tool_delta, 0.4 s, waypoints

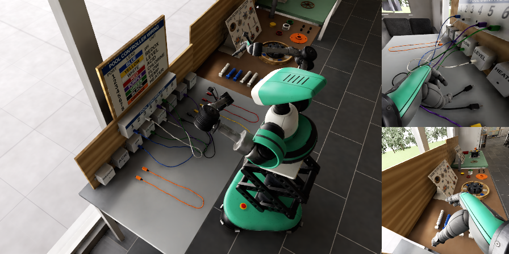R 288 1090 1437, -60 71 37, 52 0 85, 96, tips 15 -12 123, 21 106 124, 4 106 125, -13 107 122, -28 104 102. L 29 1282 1049, -53 79 32, 52 0 86, 12, tips 15 -28 124, 15 -66 125, 7 -44 74, -10 -40 66, -22 -39 60. Base. Camera 1353, 0 79 61, 100 0 0

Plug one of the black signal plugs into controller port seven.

R500500500t500500500i500500500m500500500r500500500l500500500 L546513534510503486499t500500500i500500500m500500499r500500500l500500500 B500500500
